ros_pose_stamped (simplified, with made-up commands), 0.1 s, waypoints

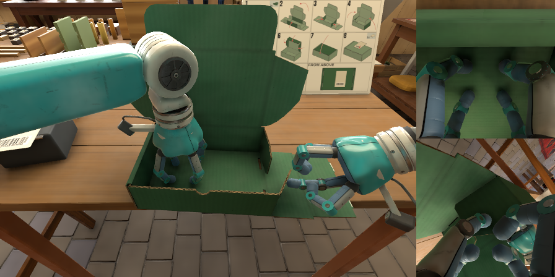R 364 -144 53, 11 76 -64, 9 63 77, 6, tips 0 0 123, 19 0 91, 0 20 91, -19 0 91. L 421 48 16, 0 -3 -100, 75 66 -2, 44, tips 0 29 123, 29 0 123, 0 -29 123, -29 0 123. Base. Head 0 42. Camera 158 0 334, 74 0 -67, 0 -100 0
right_pose: {position: {x: 0.3636, y: -0.1444, z: 0.0526}, orientation: {x: 0.066, y: 0.903, z: 0.423, w: 0.031}}
right_gripper: {position: 0.0063}
right_thumb: {thumb_x: 0.0000, thumb_y: -0.0002, thumb_z: 0.1233}
right_index: {index_x: 0.0194, index_y: 0.0000, index_z: 0.0909}
right_middle: {middle_x: 0.0000, middle_y: 0.0195, middle_z: 0.0908}
right_ring: {ring_x: -0.0193, ring_y: 0.0000, ring_z: 0.0908}
left_pose: {position: {x: 0.4206, y: 0.0482, z: 0.0158}, orientation: {x: 0.412, y: 0.911, z: -0.015, w: 0.008}}
left_gripper: {position: 0.0444}
left_thumb: {thumb_x: 0.0000, thumb_y: 0.0291, thumb_z: 0.1234}
left_index: {index_x: 0.0289, index_y: 0.0000, index_z: 0.1230}
left_middle: {middle_x: 0.0000, middle_y: -0.0287, middle_z: 0.1235}
left_ring: {ring_x: -0.0289, ring_y: 0.0000, ring_z: 0.1233}
base: {forward: 0.0000, left: 0.0000, turn_left: 0.000}
head: {pan: 0.000, tilt: 0.731}

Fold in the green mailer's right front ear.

right_pose: {position: {x: 0.3741, y: -0.1270, z: 0.0536}, orientation: {x: -0.008, y: 0.923, z: 0.385, w: -0.002}}
right_gripper: {position: 0.0057}
right_thumb: {thumb_x: 0.0000, thumb_y: -0.0003, thumb_z: 0.1231}
right_index: {index_x: 0.0194, index_y: 0.0000, index_z: 0.0913}
right_middle: {middle_x: 0.0000, middle_y: 0.0193, middle_z: 0.0915}
right_ring: {ring_x: -0.0191, ring_y: 0.0000, ring_z: 0.0913}
left_pose: {position: {x: 0.4176, y: 0.0503, z: 0.0043}, orientation: {x: 0.413, y: 0.911, z: -0.025, w: 0.006}}
left_gripper: {position: 0.0414}
left_thumb: {thumb_x: 0.0000, thumb_y: 0.0261, thumb_z: 0.1232}
left_index: {index_x: 0.0407, index_y: 0.0000, index_z: 0.1269}
left_middle: {middle_x: 0.0000, middle_y: -0.0295, middle_z: 0.1234}
left_ring: {ring_x: -0.0295, ring_y: 0.0000, ring_z: 0.1235}
base: {forward: 0.0001, left: -0.0001, turn_left: 0.001}
